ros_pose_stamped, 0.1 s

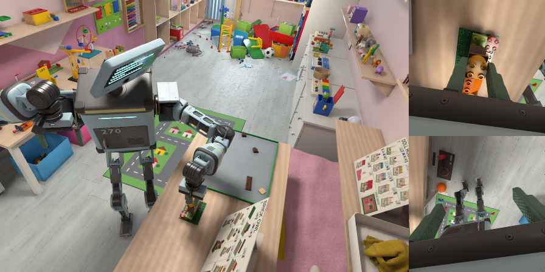R 398 -165 425, 0 0 -100, 0 -100 0, 110. L 507 308 119, -1 0 -100, -52 -86 0, 30. Base. Camera 1150 167 1081, -73 19 -65, 19 98 8
right_pose: {position: {x: 0.3980, y: -0.1646, z: 0.4253}, orientation: {x: -1.000, y: 0.000, z: -0.001, w: 0.001}}
right_gripper: {position: 0.1100}
left_pose: {position: {x: 0.5074, y: 0.3084, z: 0.1188}, orientation: {x: 0.963, y: -0.269, z: -0.005, w: 0.001}}
left_gripper: {position: 0.0304}
base: {forward: 0.0000, left: 0.0000, turn_left: 0.000}

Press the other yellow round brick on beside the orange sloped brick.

right_pose: {position: {x: 0.3996, y: -0.1639, z: 0.4254}, orientation: {x: -1.000, y: 0.000, z: -0.001, w: 0.001}}
left_pose: {position: {x: 0.5068, y: 0.3090, z: 0.1157}, orientation: {x: 0.964, y: -0.267, z: -0.008, w: -0.001}}
left_gripper: {position: 0.0004}
base: {forward: 0.0002, left: 0.0000, turn_left: 0.000}
